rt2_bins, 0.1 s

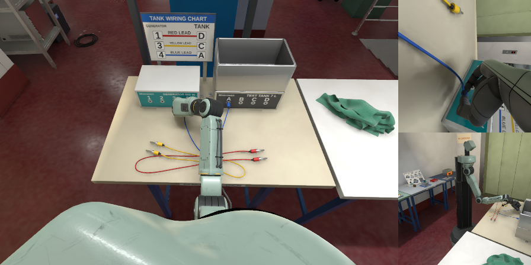R 542 495 47, 63 41 -66, -59 81 -6, 3, tips 23 40 128, 24 70 131, 8 54 75, -14 52 67. Base. Head 39 55. Camera 86 46 741, 45 37 -81, 63 -78 0

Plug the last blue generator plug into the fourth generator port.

0 129 129 128 128 128 128 255 128 128 128 128 128 128 128 128 128 128 128 128 128 128 128 128 128
